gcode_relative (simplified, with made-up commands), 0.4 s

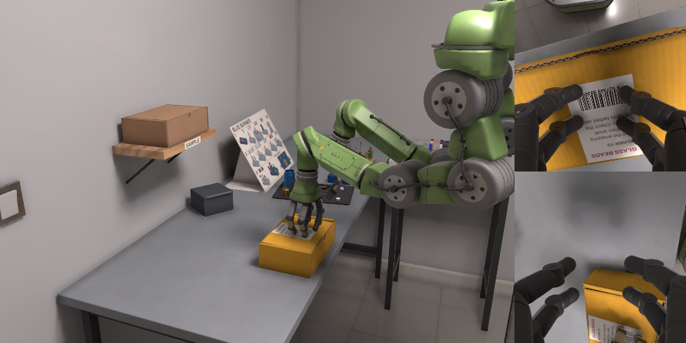R 514 -117 1018, 37 6 -93, -92 -9 -37, 48, tips 18 -32 147, 18 33 146, -18 32 147, -18 -32 147. L 475 67 949, 2 0 -100, 15 99 1, 36, tips 18 26 147, 18 -26 147, -18 -26 146, -18 26 147. Base. Camera -42 1179 1525, 49 -81 -31, -86 -51 -2

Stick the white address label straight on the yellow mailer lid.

T1 G91 G1 X-0.5 Y0.2 Z-0.1 A0.0 B0.0 C0.0 S48.1
T2 G91 G1 X-0.1 Y-0.6 Z3.3 A0.2 B0.0 C0.1 S35.5
T2 M100 (middle) 0.0 -0.1 0.9
